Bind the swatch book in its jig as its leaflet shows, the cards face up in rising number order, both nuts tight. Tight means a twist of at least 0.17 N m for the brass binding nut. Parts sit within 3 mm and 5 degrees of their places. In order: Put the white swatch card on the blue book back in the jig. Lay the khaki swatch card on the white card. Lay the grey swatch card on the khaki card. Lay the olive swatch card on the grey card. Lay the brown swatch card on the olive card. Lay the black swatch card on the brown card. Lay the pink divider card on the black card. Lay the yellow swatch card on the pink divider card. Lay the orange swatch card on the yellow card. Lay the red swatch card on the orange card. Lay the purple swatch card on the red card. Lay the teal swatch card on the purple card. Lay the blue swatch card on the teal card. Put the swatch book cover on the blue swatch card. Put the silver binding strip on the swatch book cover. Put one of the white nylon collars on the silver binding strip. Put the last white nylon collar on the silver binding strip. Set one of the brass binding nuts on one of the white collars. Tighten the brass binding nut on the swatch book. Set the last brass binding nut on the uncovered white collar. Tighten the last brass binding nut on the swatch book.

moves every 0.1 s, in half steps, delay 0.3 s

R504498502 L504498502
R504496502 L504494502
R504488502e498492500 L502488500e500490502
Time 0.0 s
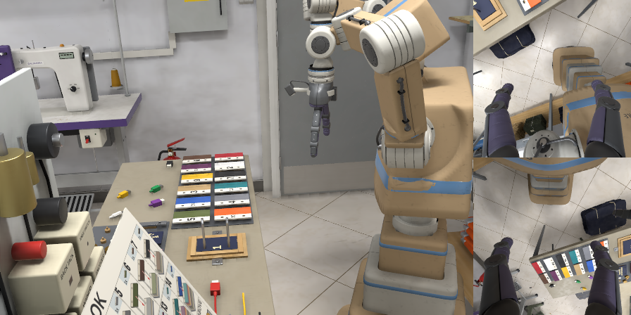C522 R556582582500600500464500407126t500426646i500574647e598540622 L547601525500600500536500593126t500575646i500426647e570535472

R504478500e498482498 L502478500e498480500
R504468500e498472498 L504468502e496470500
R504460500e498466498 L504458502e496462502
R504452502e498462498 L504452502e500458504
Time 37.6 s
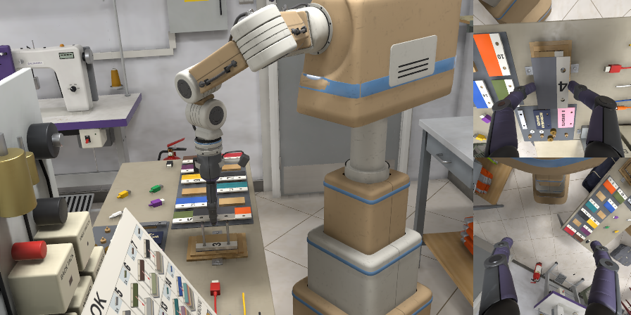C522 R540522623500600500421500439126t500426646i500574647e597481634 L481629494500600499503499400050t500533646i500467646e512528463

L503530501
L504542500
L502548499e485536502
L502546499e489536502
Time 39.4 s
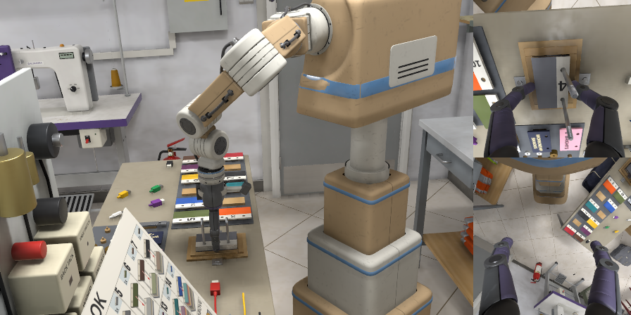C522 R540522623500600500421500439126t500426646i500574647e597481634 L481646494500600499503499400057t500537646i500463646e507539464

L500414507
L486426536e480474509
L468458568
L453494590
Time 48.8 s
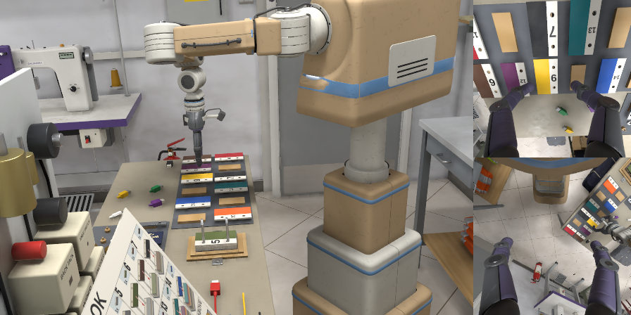C522 R540522623500600500421500439126t500426646i500574647e597480634 L465631588501600499505499400061t500539646i500462646e457539538

L482524617e562524619
L488536590e566536601
L494542561e562544575
L498532529
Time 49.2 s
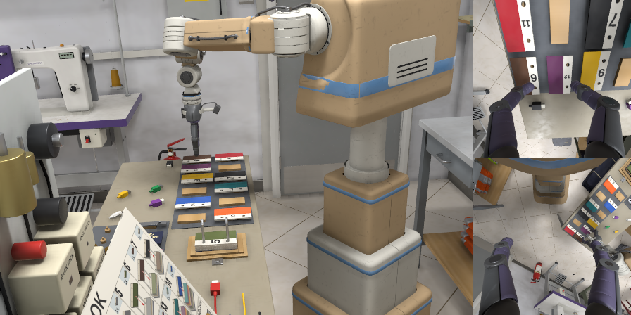C522 R540522623500600500421500439126t500426646i500574647e597480633 L461635615501600499505499400061t500539646i500462646e464540565

L502518508
L502508499
hold
hold
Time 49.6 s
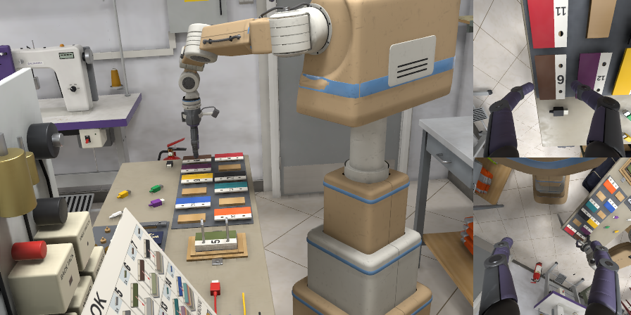C522 R540522623500600500421500439126t500426646i500574647e597481633 L459642627500600499504499400061t500539646i500462646e476547582

hold
hold
hold
L506498494
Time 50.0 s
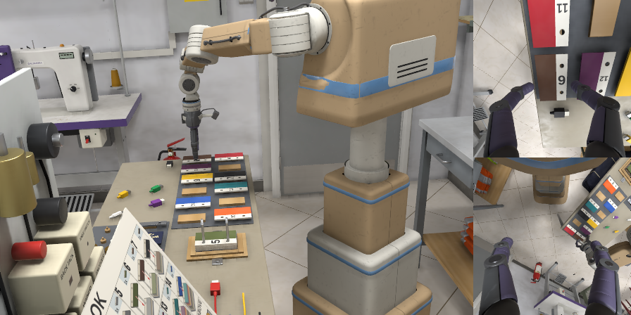C522 R540522623500600500421500439126t500426646i500574647e597481633 L459643627500600500504500400061t500539646i500462646e477548582

hold
L504496495
hold
hold
L503506498
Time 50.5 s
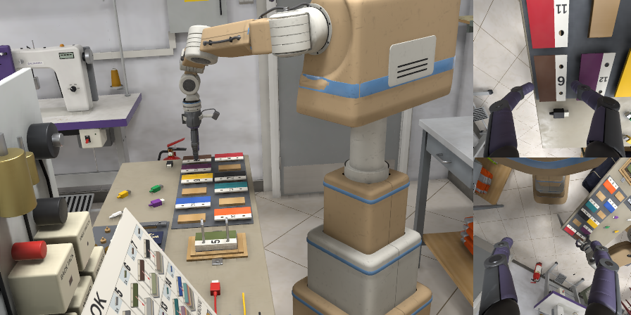C522 R540522623500600500421500439126t500426646i500574647e597481633 L459643627500600500504500400061t500539646i500462646e476548582

L504516500
L504518500
L506514499503500501500
L505508497
L502504496
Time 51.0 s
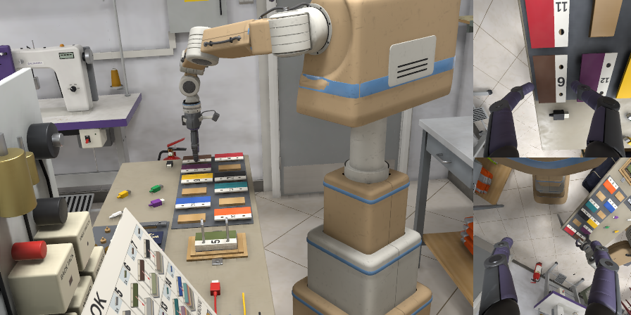C522 R540522623500600500421500439126t500426646i500574647e597481633 L459645627500600500504500400061t500539646i500462646e477550582

L503500498
hold
hold
hold
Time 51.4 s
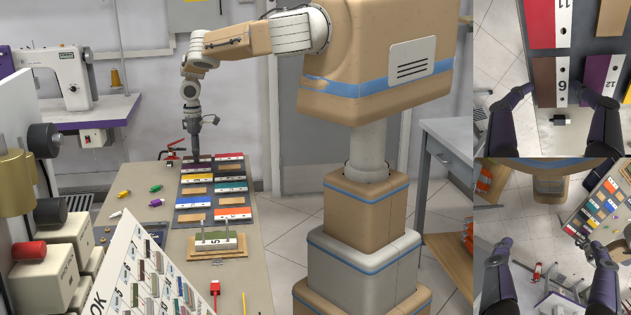C522 R540522623500600500421500439126t500426646i500574647e597481633 L459648627500600501504501400061t500539646i500462646e478552582

L503498498498502501500t500495500i500505500
hold
L503498498t500495500i500505500
Lt500499500i500501500
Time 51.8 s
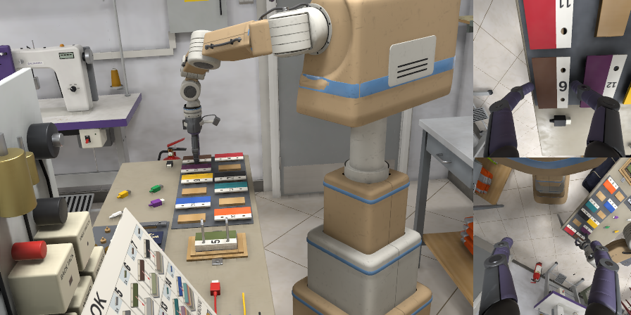C522 R540522623500600500421500439126t500426646i500574647e597481633 L459648627500600501504501400061t500539646i500462646e478552582

Lt500494499i500510498
L504492495t500487498i500519496
L506472494t500483496i500525493
L508452486500498500500i500524494
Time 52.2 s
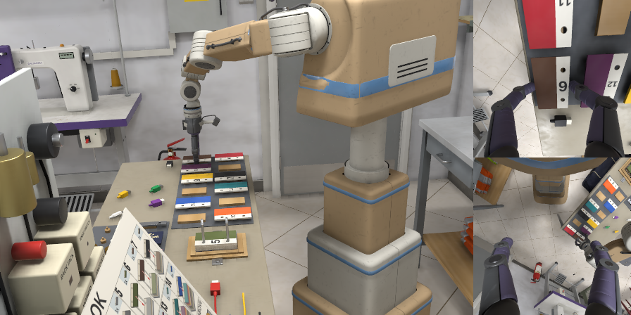C522 R540522623500600500421500439126t500426646i500574647e597481633 L459649627500600500504500400054t500535646i500465646e479552583

L512442456t500482495i500525493
L516446424t500482496
L518466397
L522490378
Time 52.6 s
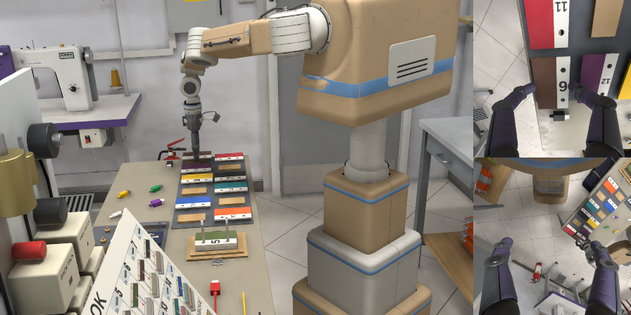C522 R540522623500600500421500439126t500426646i500574647e597481633 L459644626499600500504500400050t500534646i500467646e475548580

L523504373e461498393
L524504370e470494390
L525504376499502498500
L524504375
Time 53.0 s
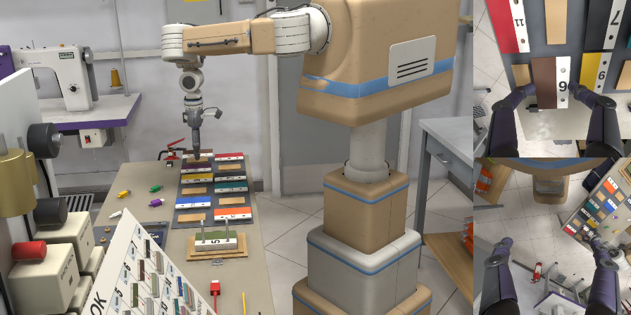C522 R539522623500600500421500439126t500426646i500574647e597481633 L462637607499600501504501400050t500533646i500467646e462543558

L524502375
L525498372
L524494375
L524490375
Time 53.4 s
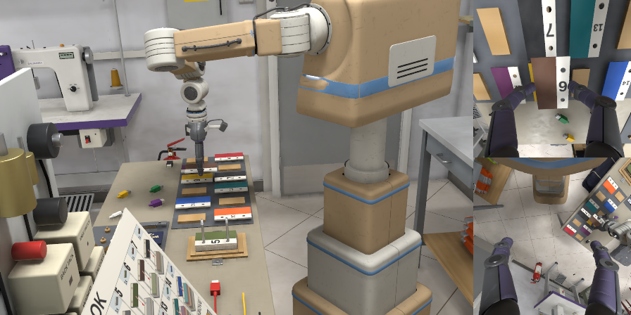C522 R540522623500600500421500439126t500426646i500574647e597481634 L467639580499600501503501400050t500533646i500467646e457543534

L522482378
L523474377
L522462383
L521450386
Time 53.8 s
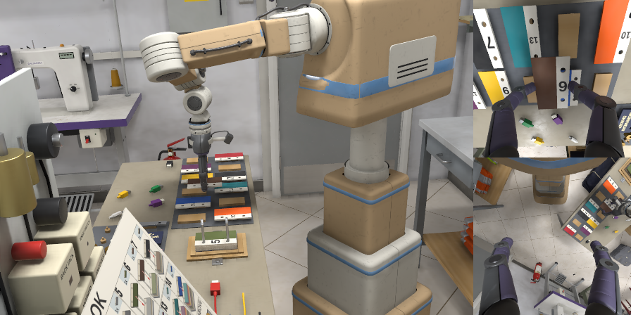C522 R540522623500600500421500439126t500426646i500574647e597481634 L471638552499600501503501400050t500533646i500467646e462542507

L524448386e614462398
L523454385e618442420
L519468382497500499500e615440440
L518486388e608460455
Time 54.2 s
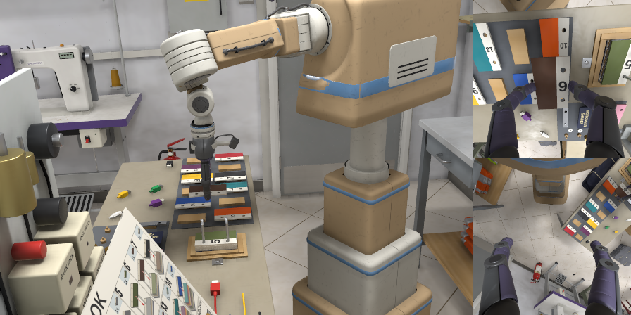C522 R540522623500600500421500439126t500426646i500574647e597481634 L476630527500600501503501400050t500533646i500467646e480538479

L516504408e582486473
L513516435
L509516464
L505508488
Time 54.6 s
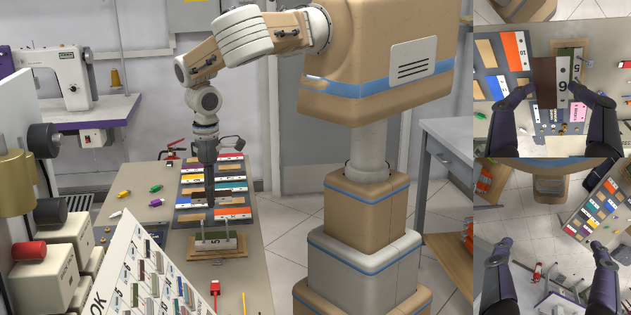C522 R540522623500600500421500439126t500426646i500574647e597481634 L480624502500600500503500400050t500533646i500467646e506527465

L502504499
hold
hold
hold
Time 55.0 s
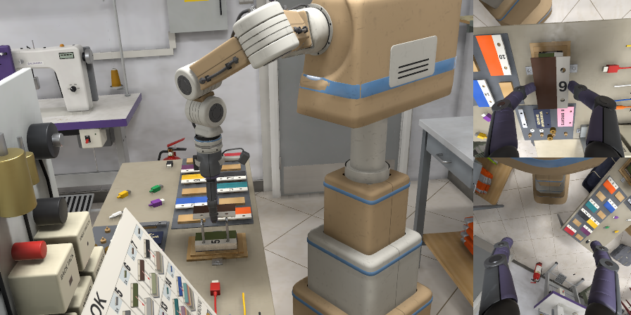C522 R540522623500600500421500439126t500426646i500574647e597481634 L481628493500600500503500400050t500533646i500467646e513527463

hold
hold
L501498502
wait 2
L503496501
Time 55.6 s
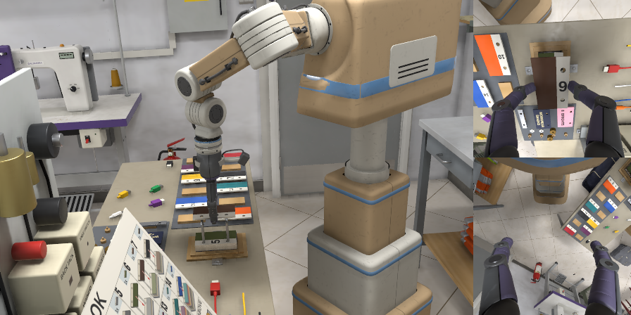C522 R540522623500600500421500439126t500426646i500574647e597481634 L481628493500600500503500400050t500533646i500467646e513527463

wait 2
L504500500
L504500500500502500500
L502502499
L502504499
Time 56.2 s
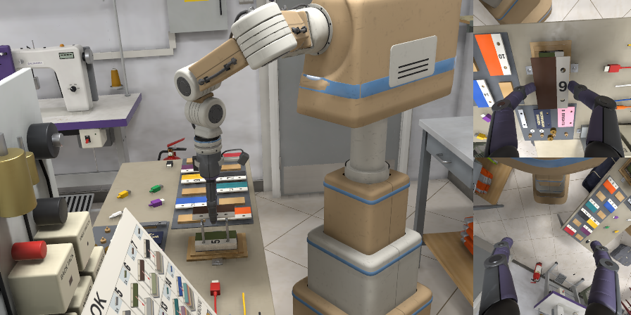C522 R540522623500600500421500439126t500426646i500574647e597481634 L481628494500600500503500400050t500533646i500467646e512528463

L503504501
L504504500
L504510500
L503516501499500503500
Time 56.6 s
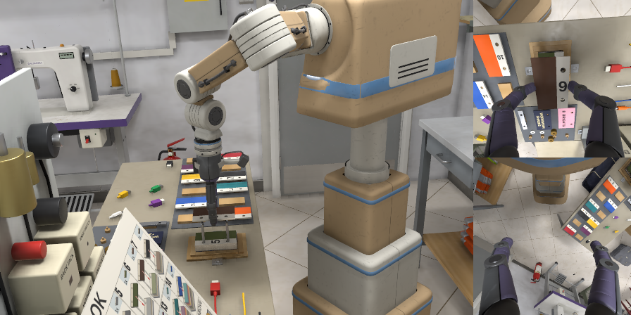C522 R540522623500600500421500439126t500426646i500574647e597481634 L481629494500600500502500400050t500533646i500467646e512528463

L503528501
L503536501
L502540499500500500500e485530502
L502540499e489530502
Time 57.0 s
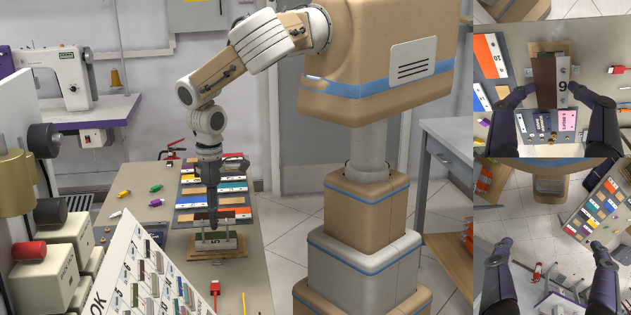C522 R540522623500600500421500439126t500426646i500574647e597481634 L481633494499600499502499400050t500533646i500467646e511530463

L504532500e492522502
L504522500e493518500
hold
L503500501
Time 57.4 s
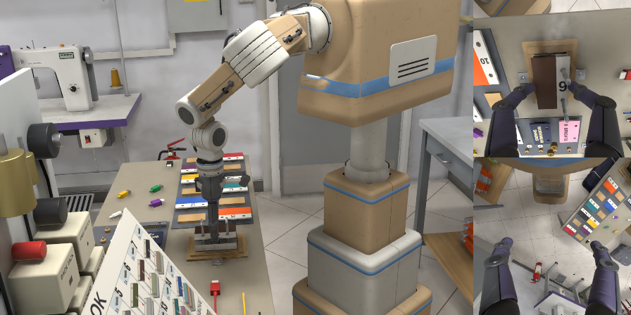C522 R540522623500600500421500439126t500426646i500574647e597480634 L481642494500600499502499400050t500533646i500467646e508535463

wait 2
Lt500487497i500519496
L503496501t500495499i500507499
Lt500501500i500499500
Lt500503500i500497500
L502496499t500504500i500496500
